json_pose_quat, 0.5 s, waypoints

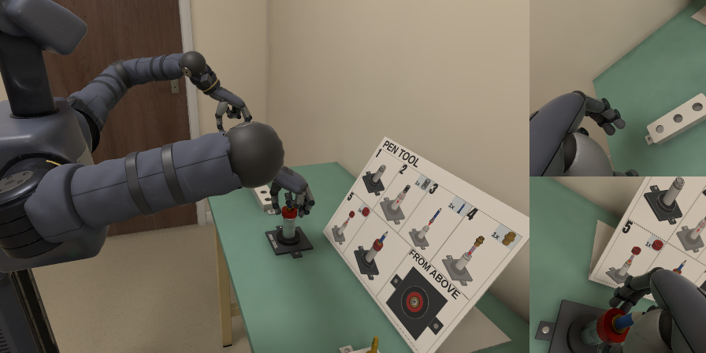R 558 -27 95, 0 0 -100, 93 -36 0, 42, tips 15 18 124, 24 75 126, 6 75 125, -10 40 63, -22 40 57. L 489 285 216, 0 0 -100, -100 1 0, 50, tips 15 -14 124, 24 -79 126, 6 -79 125, -10 -40 66, -21 -39 59. Base. Camera 252 -759 564, 28 86 -43, 95 -31 1
{"right": {"position": [0.558, -0.027, 0.095], "rotation": [0.001, 0.825, 0.564, -0.002], "gripper": 0.042, "thumb": [0.015, 0.018, 0.124], "index": [0.024, 0.075, 0.126], "middle": [0.006, 0.075, 0.125], "ring": [-0.010, 0.040, 0.063], "little": [-0.022, 0.040, 0.057]}, "left": {"position": [0.489, 0.285, 0.216], "rotation": [0.000, -0.705, 0.709, 0.001], "gripper": 0.050, "thumb": [0.015, -0.014, 0.124], "index": [0.024, -0.079, 0.126], "middle": [0.006, -0.079, 0.125], "ring": [-0.010, -0.040, 0.066], "little": [-0.021, -0.039, 0.059]}, "base": [0.000, 0.000, 0.000]}

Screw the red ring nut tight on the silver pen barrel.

{"right": {"rotation": [-0.003, 0.461, 0.887, -0.002], "thumb": [0.014, 0.018, 0.124], "ring": [-0.010, 0.040, 0.066], "little": [-0.022, 0.040, 0.059]}, "left": {"position": [0.489, 0.285, 0.217], "rotation": [0.001, -0.705, 0.709, 0.001], "middle": [0.006, -0.080, 0.126], "ring": [-0.010, -0.040, 0.065]}}
